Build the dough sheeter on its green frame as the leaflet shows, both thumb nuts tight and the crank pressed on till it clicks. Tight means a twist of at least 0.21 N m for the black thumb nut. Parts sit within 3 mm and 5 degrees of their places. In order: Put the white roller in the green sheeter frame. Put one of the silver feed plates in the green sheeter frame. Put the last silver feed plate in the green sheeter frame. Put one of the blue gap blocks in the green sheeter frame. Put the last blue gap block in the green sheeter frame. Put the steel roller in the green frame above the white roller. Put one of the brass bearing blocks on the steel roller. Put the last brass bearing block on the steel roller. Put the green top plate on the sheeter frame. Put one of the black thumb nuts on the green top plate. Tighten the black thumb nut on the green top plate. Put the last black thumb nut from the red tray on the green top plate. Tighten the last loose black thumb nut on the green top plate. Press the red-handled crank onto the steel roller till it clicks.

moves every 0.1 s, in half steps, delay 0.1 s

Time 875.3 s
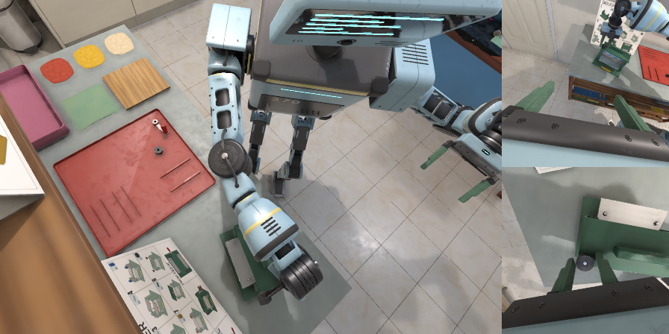C566 R541703251500600500421501561039e502652319 L642652309443562447431499573110e696678380

R500500500500396500500
R500500500500396500500
R500500500500398500500
R500500500500398500500
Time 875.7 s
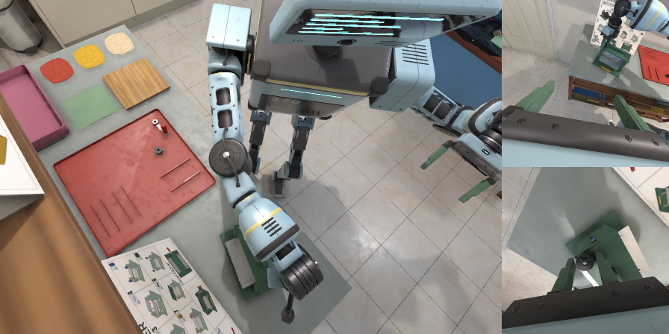C566 R541703251500600500402500479039e503650319 L642652309443562447431499573110e696678380

R500500500500398500500
R500500500500396500500
R500500500500396500500
R500500500500398500500
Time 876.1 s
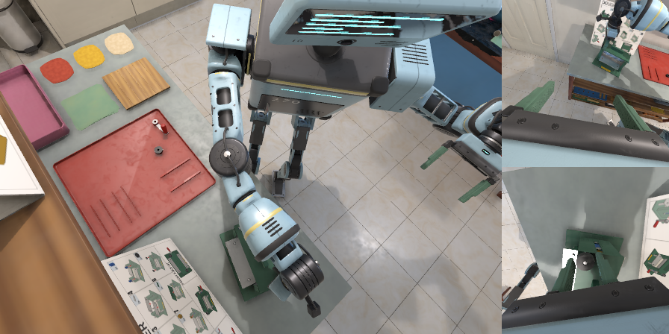C566 R541703251499600499445499417039e503650318 L642652309443562447431499573110e696678380

R500500500500396500500
R500500500500396500500
R500500500500398500500
R500500500500396500500
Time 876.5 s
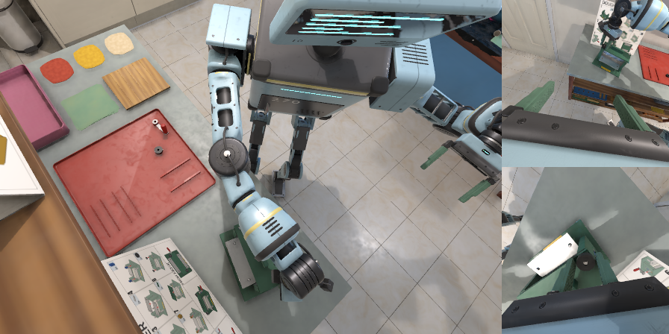C566 R541703252499600499510499401039e502649318 L642652309443562447431499573110e696678380

R500500500500398500500
R500500500502396500500
R500500500502402500500
R500500500500440500500
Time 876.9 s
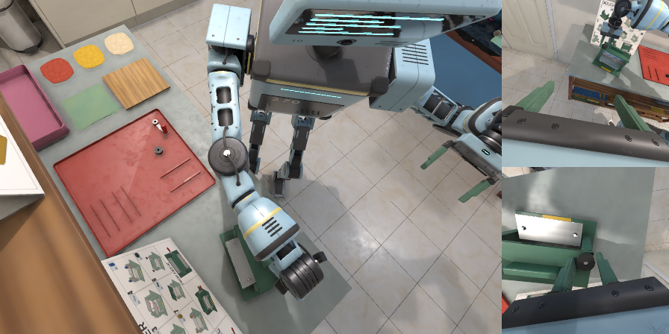C566 R541703251500600499576500435039e502649318 L642652309443562447431499573110e696678380

R498500500500480500500
hold
R500500500500500500461
hold
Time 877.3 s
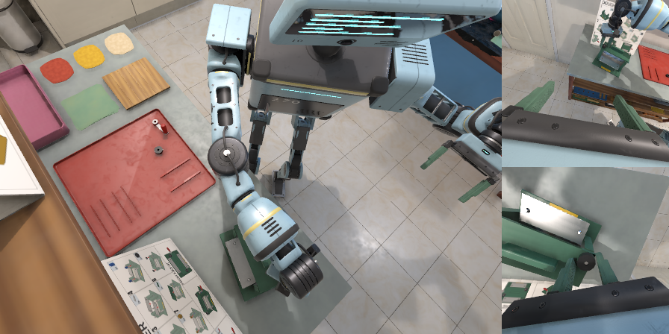C566 R541703251500600499587500450039e501649318 L642652309443562447431499573110e696678380

hold
hold
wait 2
R498500500500546500500
R498500500500592500500
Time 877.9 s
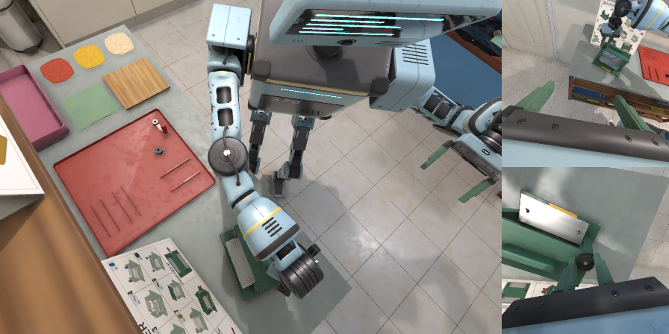C566 R541703251500600499587499450030e501649318 L642652309443562447431499573110e696678380

R498500500500608500500e502510500
R498500500500610500500
R498500500500610500500
R498500500500610500500
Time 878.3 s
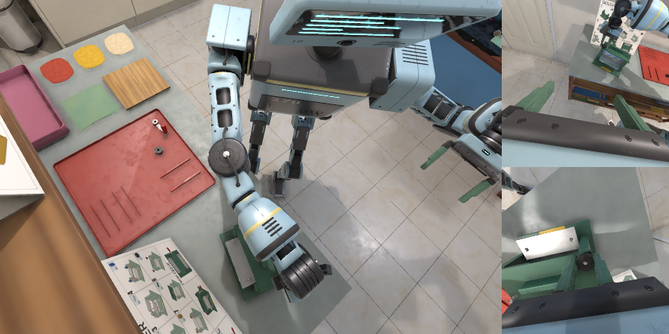C566 R541703251500600499530499405030e502650318 L642652309443562447431499573110e696678380

R498500500500610500500
R498500500500610500500
R498500500500610500500
R498500500500610500500
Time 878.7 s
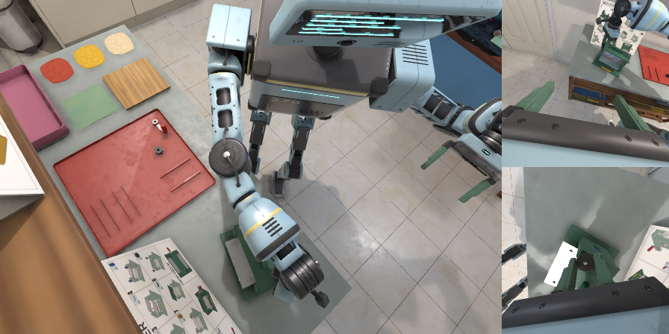C566 R541703251500600499442499419030e503650318 L642652309443562447431499573110e696678380

R498500500500610500500
R498500500500610500500
R498500500500610500500
R498500500500610500500
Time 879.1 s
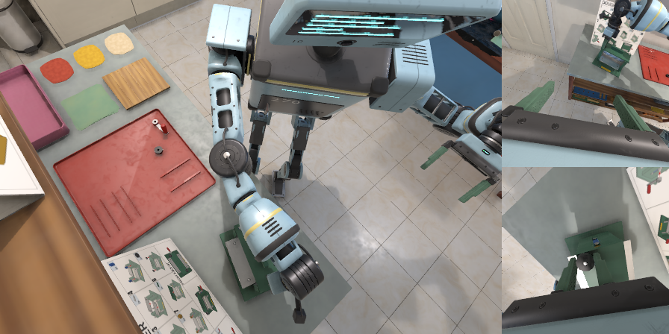C566 R541704251500600500403500477030e503651319 L642652309443562447431499573110e696678380

R498500500500610498500
R500500500500610498500
R500500500500610500500
R500500500500610500500
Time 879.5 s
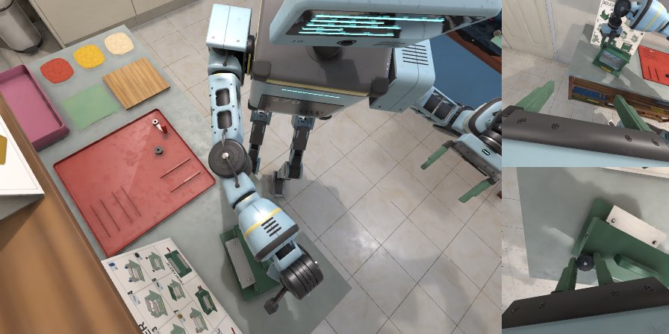C566 R541704251500600499417501556030e503652319 L642652309443562447431499573110e696678380

R498500500500610500500
R498500500500610500500
R500500500498610500500
R500500500498604500500
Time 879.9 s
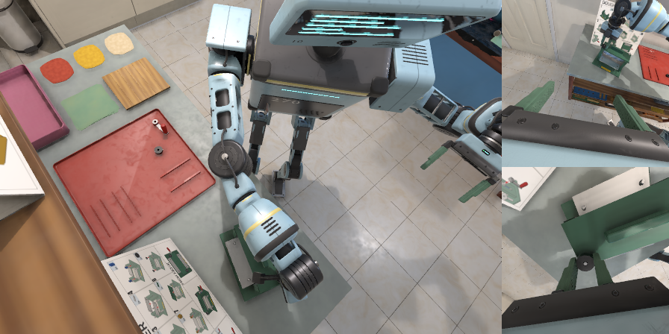C566 R541704251500600499494501600029e502652319 L642652309443562447431499573110e696678380

R500500500500566498500
R500500500500528498500
hold
hold
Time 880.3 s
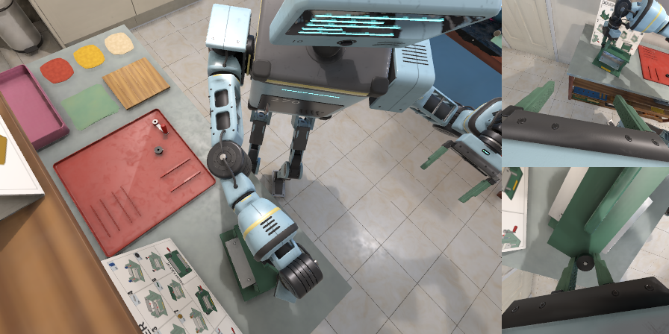C566 R541704251501600499531501595030e502653319 L642652309443562447431499573110e696678380

R500500500500540500500
R500500500500570500500
R500500500500554500500
R500500498500522500500
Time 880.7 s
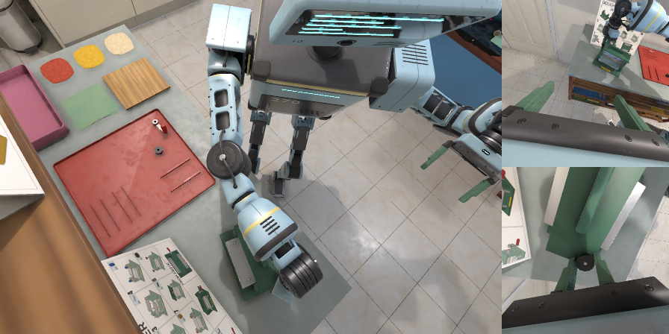C566 R541704252500600499554501584032e502653319 L642652309443562447431499573110e696678380

hold
hold
R500500498500502500515
R500500498500502500508
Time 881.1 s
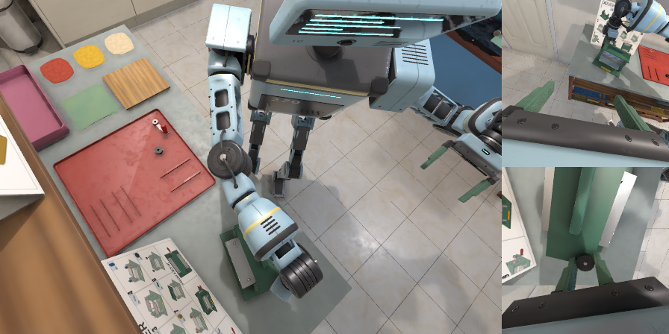C566 R541704251500600499561501579032e502653319 L642652309443562447431499573110e696678380

hold
hold
R500498502500492500500
R500500502500456500500
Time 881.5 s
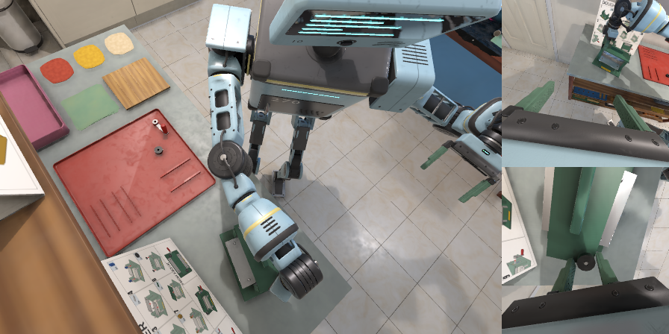C566 R541704251500600499562501579039e502653319 L642652309443562447431499573110e696678380

R500500500500418500500
R500500500500400500500
R500500500500396500500
R500500500500396500500
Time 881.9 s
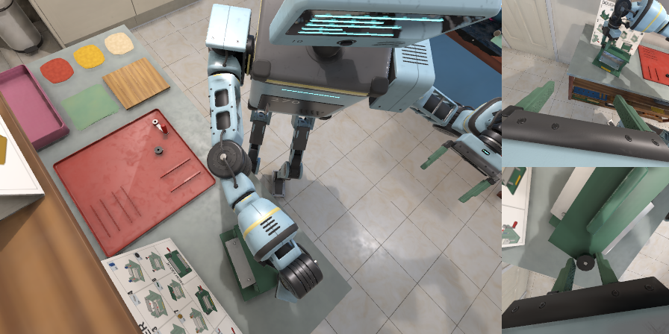C566 R541704251501600499505501600039e502652319 L642652309443562447431499573110e696678380

R500500500500396500500e502502500
R500500500500394500500
R500502500500396502500
R500498500498396500500
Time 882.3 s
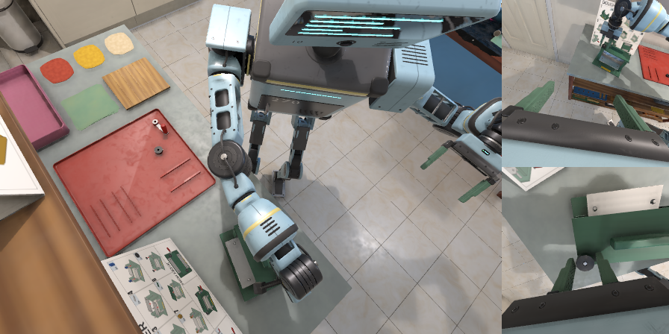C566 R541704251501600500433501574039e503652319 L642652309443562447431499573110e696678380

R500500500500394500500
R498500500500394500500
R500500500500404500500
R500500500500440500500
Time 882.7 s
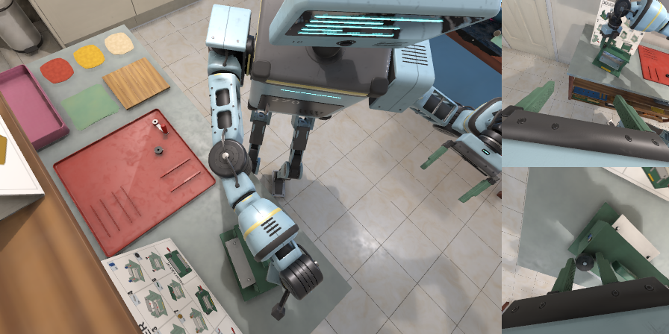C566 R541704252500600500400500506039e502651318 L642652309443562447431499573110e696678380

R500500500500478500500
hold
hold
R500500500500502500461
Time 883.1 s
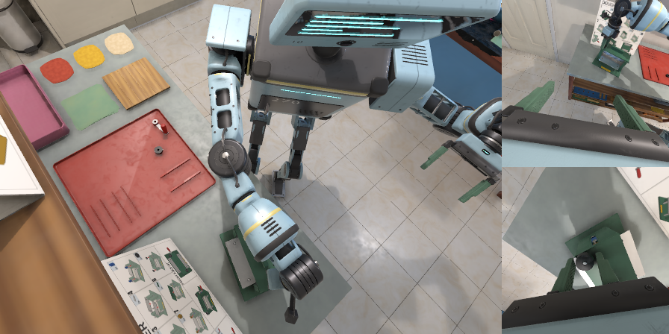C566 R541704252500600500401500487039e502651318 L642652309443562447431499573110e696678380

hold
R500500500500500500500
hold
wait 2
R500500500500536500500
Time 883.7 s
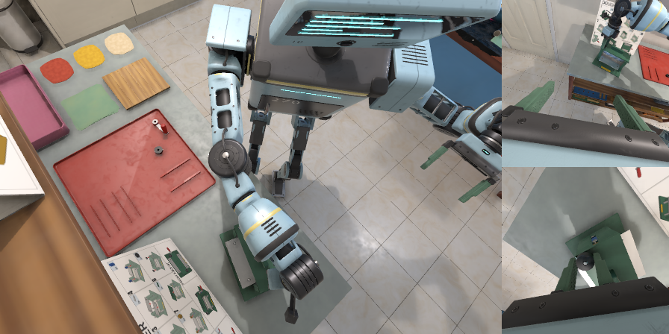C566 R541704252500600500401500488031e502651318 L642652309443562447431499573110e696678380

R500500500500568500500
R500500498500552500500
hold
hold
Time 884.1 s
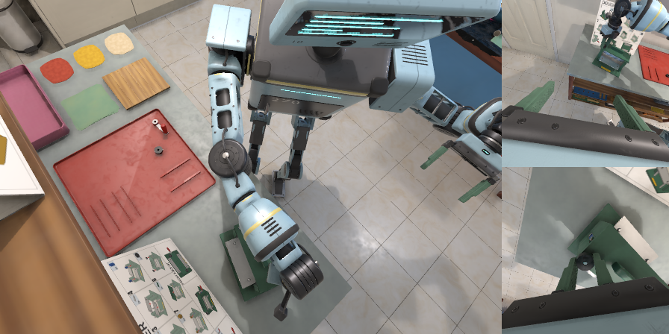C566 R541704251500600500402500519029e502651318 L642652309443562447431499573110e696678380

R498500500500542500500
R498500500500572500500
R498500500500556500500
hold
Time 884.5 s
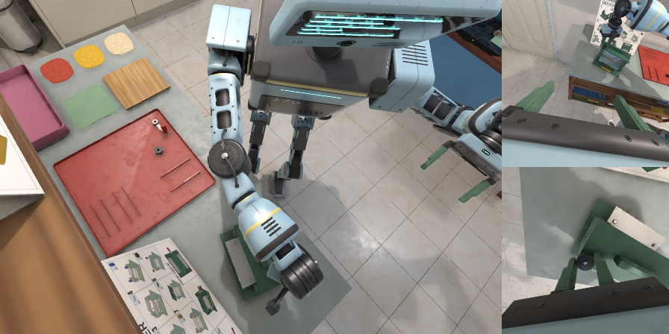C566 R541704252500600499413501549031e502652318 L642652309443562447431499573110e696678380

hold
hold
R498500498500504500515
R498500498500502500509
R500500500
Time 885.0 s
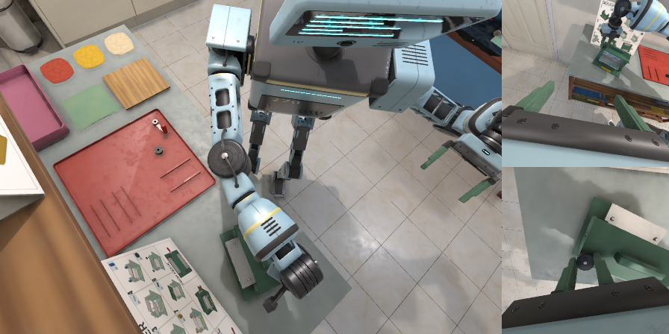C566 R541704251500600499414501551036e502652318 L642652309443562447431499573110e696678380

hold
R502486500
R500462500
R493452505496496501500
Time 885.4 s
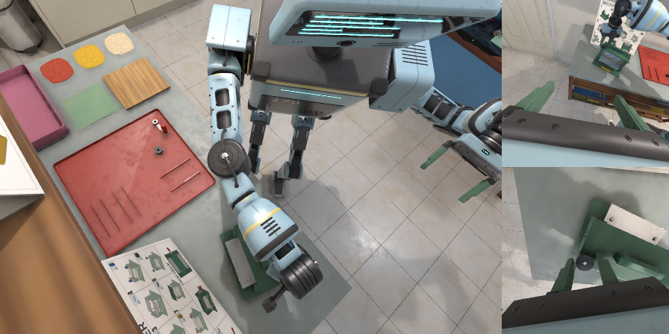C566 R541701251501600499414501551040e502650318 L642652309443562447431499573110e696678380

R482462515488488502500
R473474522484482502500
R472480525484480501500e420516509
R468482529482478501500
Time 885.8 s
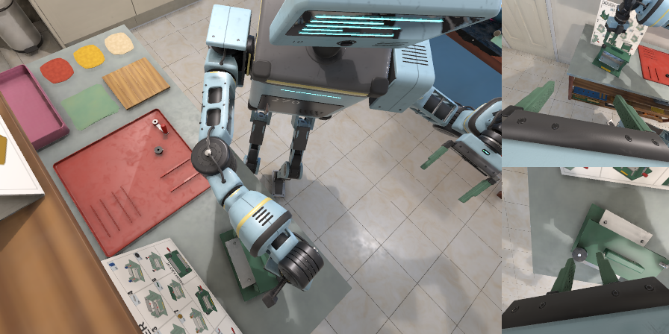C566 R537694255500600490410504543040e486650319 L642652309443562447432499573110e696678380

R459486537476472502500
R454492542474466504500
R447492549472462504500
R439494560471454509500
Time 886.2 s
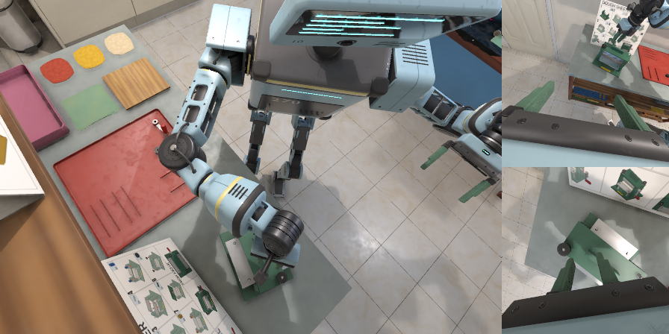C566 R529691262501597475403507524040e470653323 L642652309443562447432499573110e696678380

R430496572476448512500
R427500576482448517500
R427506576489450522508
R425510579496450527500
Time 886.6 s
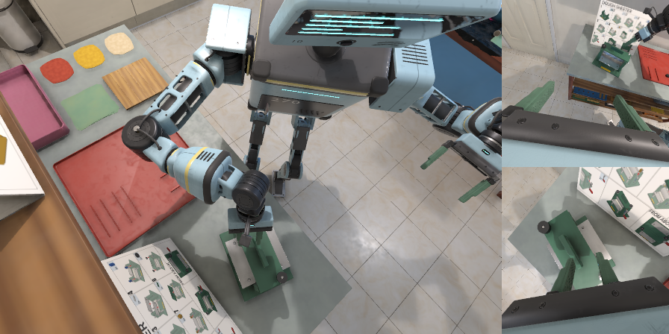C566 R512691278505590457402497482040e441654340 L642652309443562447432499573110e696678380

R423512577501450530500
R423514577503450532500
R421516577505450534500
R421518575507452533500e450478579
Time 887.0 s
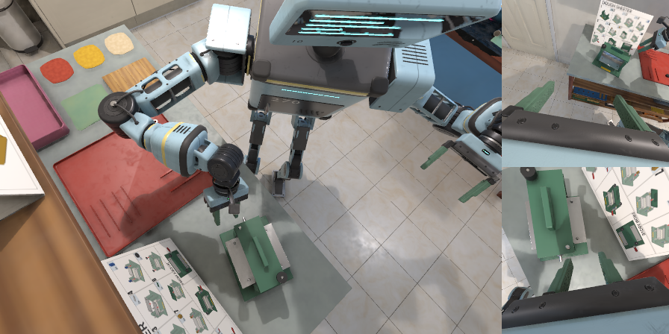C566 R495693295500591458418476448048e426651356 L642652309443562447432499573110e696678380

R418520572507452533500
R418522570509452533500
R416524568509452533500
R411522563511452533500
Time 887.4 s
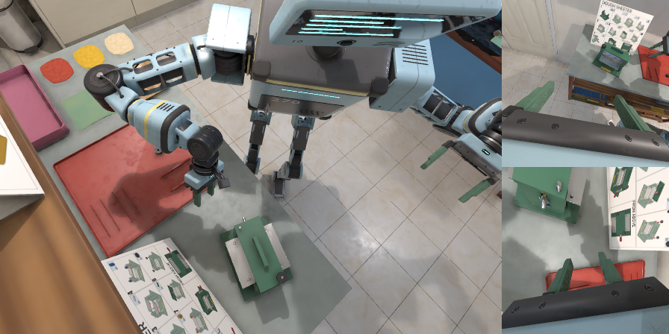C566 R480697309493592461445464425048e418648371 L642652309443562447432499573110e696678380

R408524557513452532500
R407526553515454532500
R407528553517454530500
R412528558518452524500
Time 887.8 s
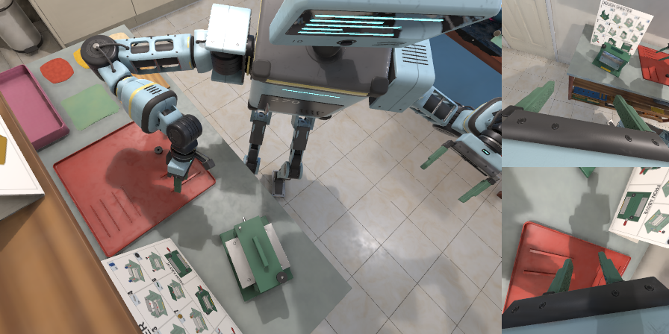C566 R460703321484592465485463408048e413645393 L642652309443562447432499573110e696678380

R421532567519452517500
R431536578524452508500e513476597
R445538586527452502500e518474590
R456538592528454496500e521474584
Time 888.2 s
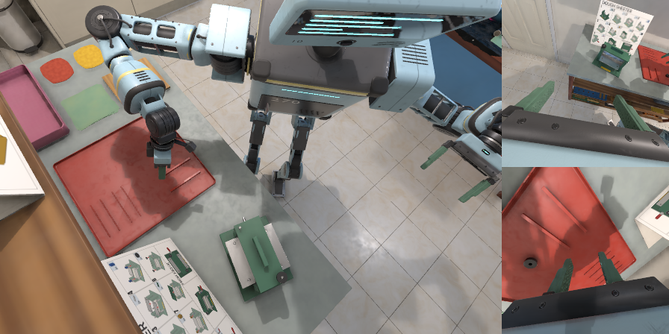C566 R440711338484595475527479406048e414638420 L642652309443562447431499573110e696678380

R463540597531454491500
R467540598531456489500
R471538586527462490500
R479532562521472491500
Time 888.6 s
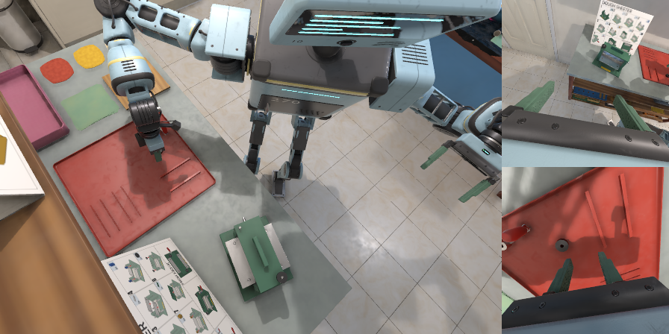C566 R433719357495599490553494415048e418633430 L642652309443562447431499573110e696678380

R488524536513484494500
R494512515506494499500
hold
hold
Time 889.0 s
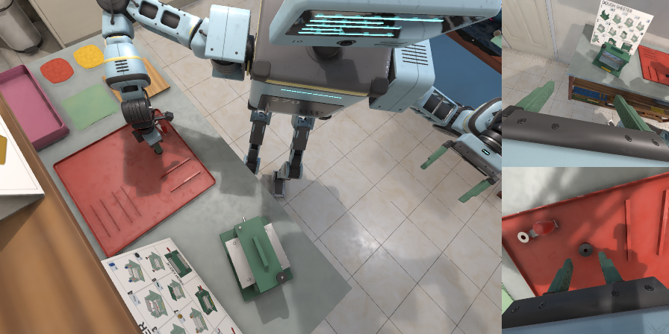C566 R430724366500600500564500423048e419631432 L642652309443562447431499573110e696678380

hold
R504516501
R506532501e494516487
R504538501
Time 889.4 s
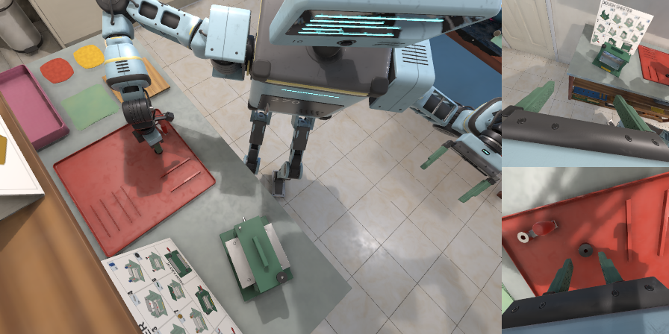C566 R430725366499600500564500423048e418631431 L642652309443562447431499573110e696678380

R502536500500498498500
R502534500
R500530500500500500500
R500516502
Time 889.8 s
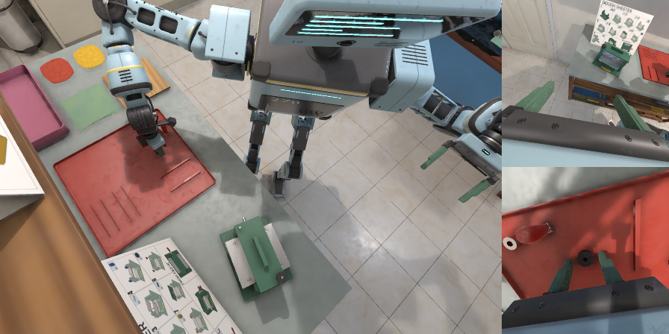C566 R431734366500600500565500424048e416635426 L642652309443562447431499573110e696678380

hold
R500500500
R500500500500500500460
R500500500500500500460
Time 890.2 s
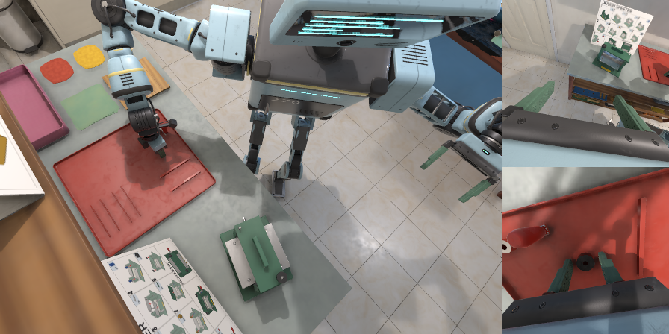C566 R431735366500600500564500424048e416635426 L642652309443562447431499573110e696678380

R500500500500500500460
R500500500500500500467
hold
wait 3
R500478498
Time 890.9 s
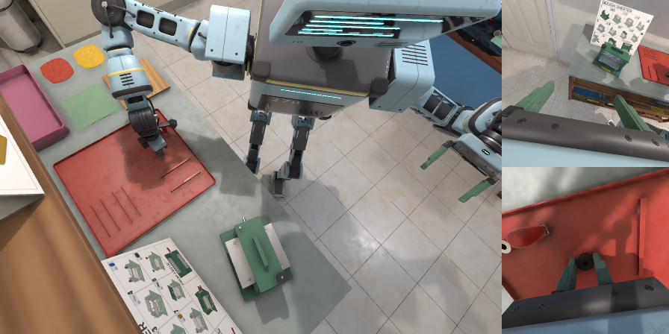C566 R431735366500600500564500424029e416635426 L642652309443562447431499573110e696678380

R500456488497496505500
R505456455488486514500
R510464422480478525500
R515470400476472530500
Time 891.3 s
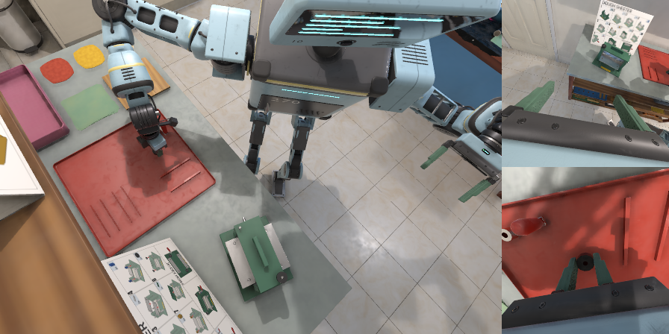C566 R432727357490599491571501430029e416635425 L642652309443562447431499573110e696678380

R520470396476468530500
R533468400478466526500
R548468407481466519500
R564468419488466512500
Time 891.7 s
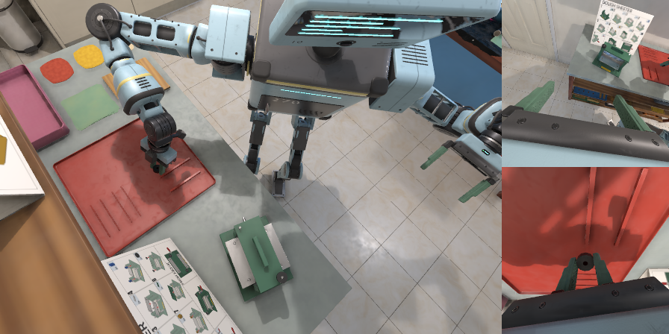C566 R437721338477594474584506446029e413639415 L642652309443562447431499573110e696678380

R576470431495466505500
R584470440498466502500
R587468448498464500500e506520420
R592468453500462500500
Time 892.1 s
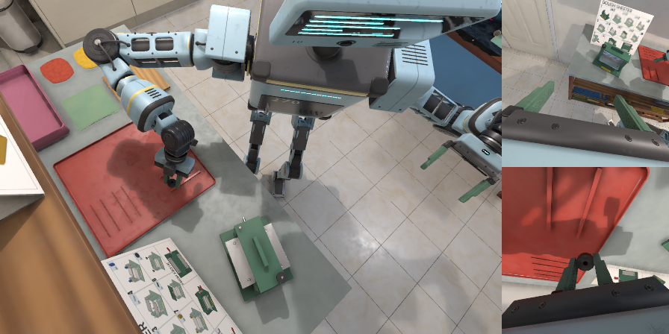C566 R454714323481592465595508469029e412646398 L642652309443562447431499573110e696678380

R594466457500462502500
R595468459500462502500
R592466455500462502500
R587466446499462504500
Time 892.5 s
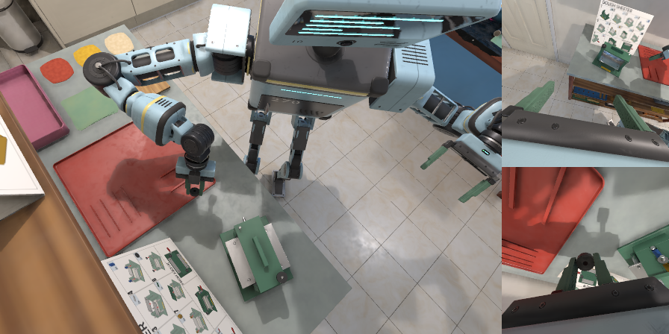C566 R475707314490591460600510498029e415650380 L642652309443563447431499573110e696678380

R581466439499462504500e540496407
R577466435505462505500
R573468434513462506500
R569472436525462504500
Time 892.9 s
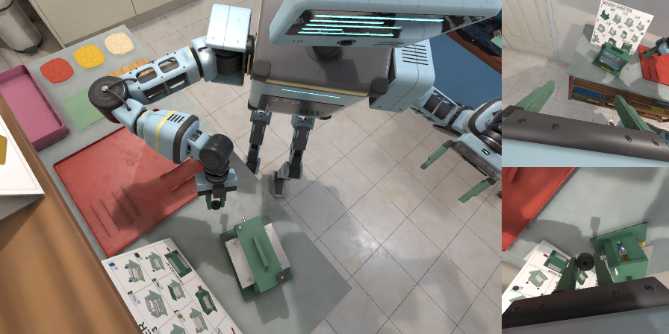C566 R493699301498592461596513527029e424649359 L642652309443563447431499573110e696678380

R567472439535464505500
R564472445542466508500
R557478452542470508500
R539496467529480504500
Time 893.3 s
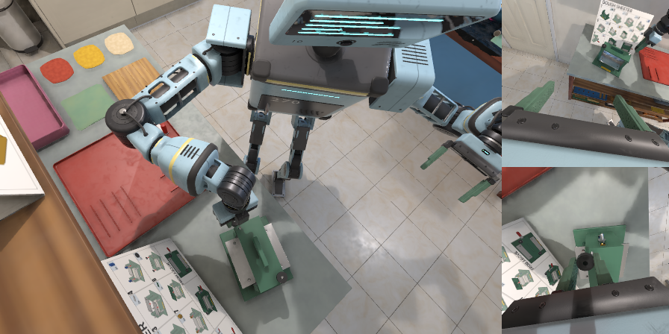C566 R507693288501599488584506554029e440645339 L642652309443563447431499573110e696678380

R522512482516488501500
R505514495
R500506498
hold
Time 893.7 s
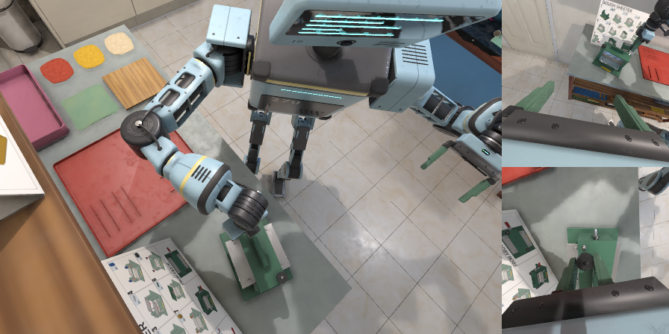C566 R512694285500600499580500560029e450645331 L642652309443563447431499573110e696678380

hold
R495516507502500502500
R492528511
R493528509
R497518505
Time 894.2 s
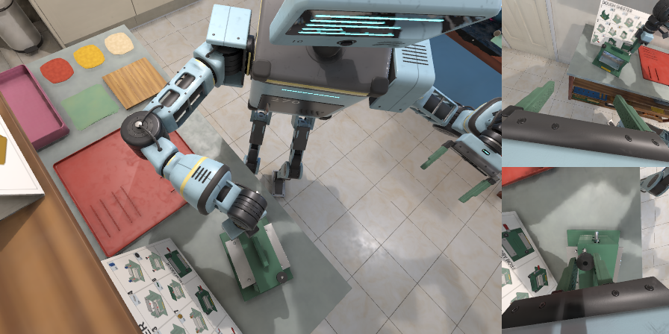C566 R511698286500600500580500560029e449647332 L642652309443562447431499573110e696678380

R498512502
R500510500
R500516500
R500516500
